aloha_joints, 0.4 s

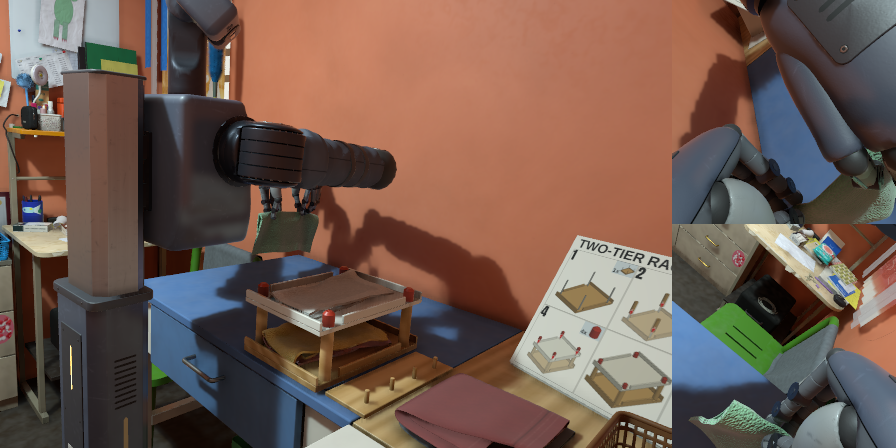R joints 85 1 -85 81 92 -58 -13, 460 194 195, 0 0 -100, 0 100 0, 1, tips 16 30 124, 21 47 124, 4 46 125, -13 47 122, -28 49 110. L joints 80 42 -73 76 111 -78 -58, 582 177 196, 0 1 -100, -1 100 1, 0, tips 15 -32 124, 21 -47 125, 3 -45 124, -12 -47 121, -28 -49 109. Torso joints 672. Base. Camera -499 -839 432, 76 62 -18, 64 -77 7
[1.399, 0.726, -1.282, 1.327, 1.939, -1.354, -1.015, 0.00, 0.015, -0.032, 0.124, 0.021, -0.047, 0.125, 0.003, -0.045, 0.124, -0.012, -0.047, 0.121, -0.028, -0.049, 0.109, 1.488, 0.017, -1.475, 1.413, 1.607, -1.018, -0.219, 0.01, 0.016, 0.030, 0.124, 0.021, 0.047, 0.124, 0.004, 0.046, 0.125, -0.013, 0.047, 0.122, -0.028, 0.049, 0.110, 0.672, 0.000, 0.000, 0.000]

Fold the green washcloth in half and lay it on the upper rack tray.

[1.439, 0.725, -1.274, 1.382, 1.939, -1.361, -0.924, 0.00, 0.021, -0.074, 0.103, 0.018, -0.025, 0.113, 0.006, -0.036, 0.119, -0.012, -0.047, 0.121, -0.028, -0.050, 0.109, 1.541, 0.067, -1.458, 1.483, 1.664, -1.048, -0.209, 0.00, 0.020, 0.072, 0.103, 0.018, 0.026, 0.113, 0.005, 0.036, 0.119, -0.013, 0.047, 0.122, -0.028, 0.050, 0.109, 0.673, 0.000, 0.000, 0.000]
